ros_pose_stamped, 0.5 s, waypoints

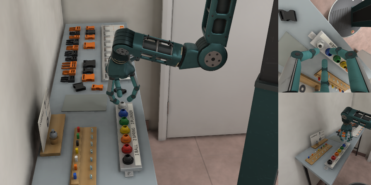R 365 86 69, -4 0 -100, -73 68 3, 34, tips 0 -25 152, 22 12 152, -22 13 152. Base. Camera -187 1033 738, 39 -77 -51, -89 -46 0
pose: {position: {x: 0.3650, y: 0.0858, z: 0.0687}, orientation: {x: 0.399, y: -0.917, z: -0.007, w: 0.020}}
gripper: {position: 0.0337}
thumb: {thumb_x: 0.0000, thumb_y: -0.0254, thumb_z: 0.1522}
index: {index_x: 0.0216, index_y: 0.0125, index_z: 0.1521}
middle: {middle_x: -0.0217, middle_y: 0.0125, middle_z: 0.1524}
base: {forward: 0.0000, left: 0.0000, turn_left: 0.000}

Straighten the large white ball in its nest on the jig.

pose: {position: {x: 0.3740, y: 0.0696, z: 0.0612}, orientation: {x: 0.399, y: -0.917, z: -0.001, w: 0.015}}
gripper: {position: 0.0338}
thumb: {thumb_x: 0.0000, thumb_y: -0.0246, thumb_z: 0.1518}
index: {index_x: 0.0221, index_y: 0.0124, index_z: 0.1522}
middle: {middle_x: -0.0218, middle_y: 0.0132, middle_z: 0.1525}
base: {forward: -0.0003, left: 0.0000, turn_left: 0.000}
